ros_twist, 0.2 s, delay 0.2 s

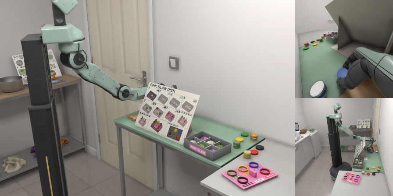R 727 158 18, 62 -28 -74, -41 -91 0, 24, tips 21 26 149, 20 86 150, 8 52 89, -13 49 80. Base. Camera 219 -1857 891, 13 93 -33, 99 -15 -4

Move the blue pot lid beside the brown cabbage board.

twist: {linear: {x: -0.069, y: 0.097, z: 0.073}, angular: {x: 0.01, y: 0.00, z: 0.22}}
gripper: {position: 0.008}
thumb: {thumb_x: 0.006, thumb_y: 0.033, thumb_z: -0.004}
index: {index_x: 0.005, index_y: -0.028, index_z: -0.004}
middle: {middle_x: 0.002, middle_y: -0.001, middle_z: -0.018}
ring: {ring_x: 0.000, ring_y: -0.001, ring_z: -0.018}
cmd_vel: {linear: {x: 0.000, y: 0.000}, angular: {z: 0.00}}
